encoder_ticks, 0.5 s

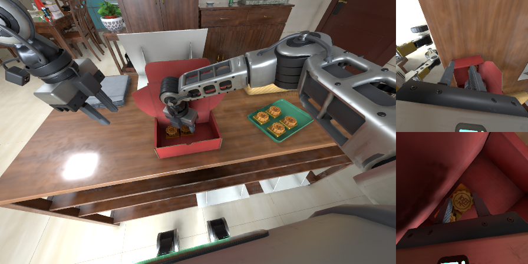R joints 91 12 -109 87 -102 77 -64, 482 -41 31, 21 -16 -97, -61 -79 0, 48. L joints 90 51 -75 112 -84 93 -50, 421 168 197, 8 -18 -98, 92 -36 14, 34. Torso joints 391. Base. Head -12 50. Camera 115 -15 439, 63 -13 -77, -20 -98 0
3088,2184,803,3036,888,2925,1321,48,3078,2627,1189,3318,1097,3101,1479,34,391,0,0,2048,1916,2620

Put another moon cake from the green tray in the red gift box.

3106,2192,814,3060,901,2942,1329,63,3077,2627,1189,3319,1097,3101,1479,34,391,0,0,2048,1917,2620
